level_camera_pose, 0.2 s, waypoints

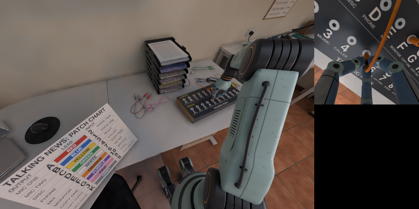R 415 550 516, 0 100 0, 76 0 65, 8, tips 0 -12 147, 10 6 147, -10 6 147. Base. Camera 1394, 0 79 62, 100 0 0
R604638379500600500576500565008t500500500i500500500m500500500 B500500500

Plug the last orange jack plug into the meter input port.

R604638378499600500576500565000t500505497i492496495m508495495
